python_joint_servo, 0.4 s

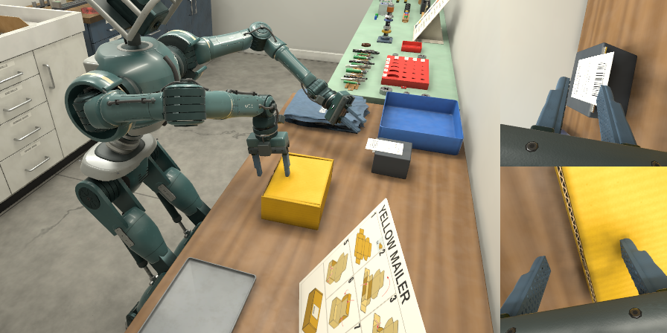R joints 108 15 -115 100 93 -66 -10, 459 -21 82, 19 1 -98, 98 4 19, 75. L joints 101 54 -130 81 -117 -16 136, 663 286 125, 81 -51 -29, -34 0 -94, 30. Torso joints 311. Base. Camera 737 -983 746, -29 79 -54, 94 34 0
right.servo_j([1.884, 0.266, -2.002, 1.737, 1.632, -1.152, -0.180])
right.gripper.move(0.075)
left.servo_j([1.758, 0.943, -2.269, 1.419, -2.044, -0.274, 2.370])
left.gripper.move(0.030)
torso.move(0.311)
base.move(0.000, 0.000, 0.000)

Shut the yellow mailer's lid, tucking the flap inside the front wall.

right.servo_j([1.938, 0.272, -1.985, 1.733, 1.712, -1.183, -0.221])
right.gripper.move(0.074)
left.servo_j([1.657, 0.888, -2.220, 1.337, -2.006, -0.304, 2.322])
torso.move(0.309)
